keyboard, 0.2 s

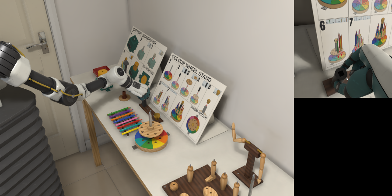R -62 880 1345, 11 93 36, 96 0 -27, 10, tips 15 29 124, 16 64 125, 7 44 72, -10 40 63, -21 39 57. Base. Camera 1746, -3 55 83, 100 5 0

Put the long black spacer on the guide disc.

> d1 r18 s4 x10 thumb 0 1 0 index 0 -1 1 middle 0 0 -3 ring 0 0 -2 little 1 1 -2
